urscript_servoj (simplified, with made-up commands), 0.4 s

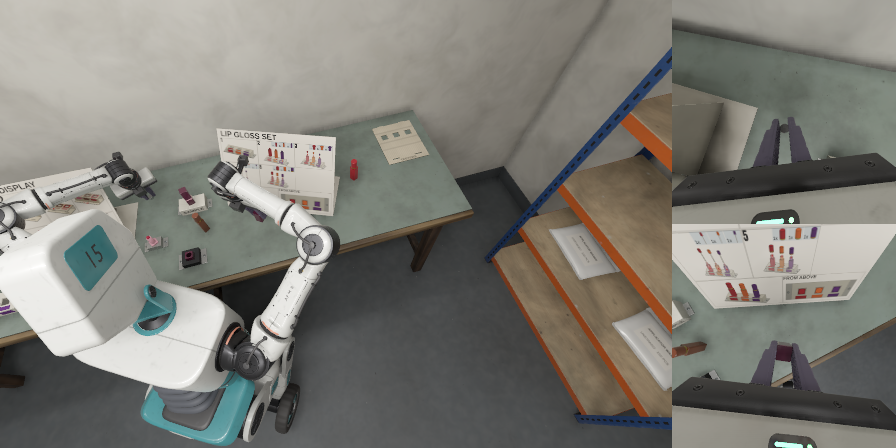R joints 124 23 -96 94 -70 92 -103, 461 -72 966, 20 -2 -98, -11 -99 0, 25. L joints -36 126 32 104 91 -73 91, 501 432 860, 25 32 -91, 79 -61 0, 16. Torso joints 200. Base. Camera -3 -486 1836, 48 16 -86, 25 -97 -4
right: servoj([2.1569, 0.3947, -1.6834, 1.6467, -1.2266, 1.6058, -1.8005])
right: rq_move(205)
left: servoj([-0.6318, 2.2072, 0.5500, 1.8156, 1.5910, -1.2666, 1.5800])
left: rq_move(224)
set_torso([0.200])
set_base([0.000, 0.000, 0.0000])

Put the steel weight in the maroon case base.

right: servoj([2.1574, 0.3947, -1.6834, 1.6475, -1.2270, 1.6058, -1.7998])
right: rq_move(255)
left: servoj([-0.5122, 2.0986, 0.5459, 2.0065, 1.5590, -1.2505, 1.3776])
left: rq_move(255)
set_base([0.000, 0.000, -0.0003])
